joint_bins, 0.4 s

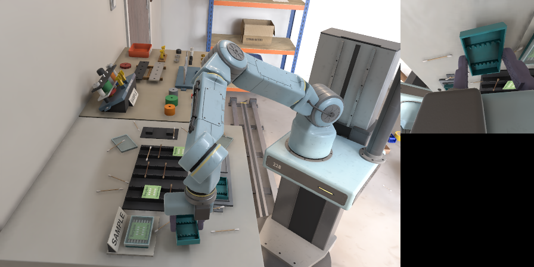R joints -147 -62 -115 83 -83 85 -36, 655 -3 50, 1 0 -100, 76 -65 1, 51. Torso joints 536. Camera 1060 328 639, -64 -54 -54, -67 74 5

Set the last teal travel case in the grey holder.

174 147 145 193 133 107 160 172 128
